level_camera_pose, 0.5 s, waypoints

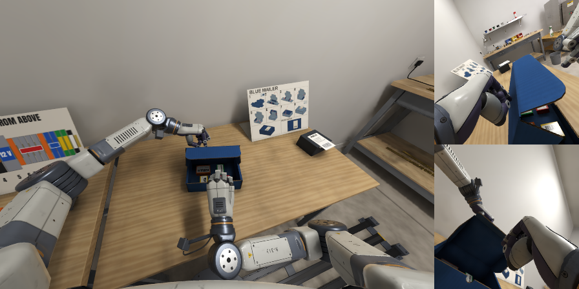R -5 427 272, 2 42 91, -10 -90 42, 0, tips 21 44 81, 17 48 124, 6 44 74, -10 40 66, -22 39 60. L -50 448 430, 45 88 -18, -88 40 -24, 0, tips 21 -44 80, 17 -48 125, 6 -44 74, -10 -40 66, -22 -39 60. Base. Head 0 45. Camera 615, 0 71 71, 100 0 0
R499607318502542591490410542000t500500500i500500500m500500500r500500500l500500500 L487612358545588482412540476000t500500500i500500500m500500500r500500500l500500500 B500500500 E500500

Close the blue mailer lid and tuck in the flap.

R498609329502543590490410543000i500500501m500499500 L488613349544589485412539475000t500500499l500501500
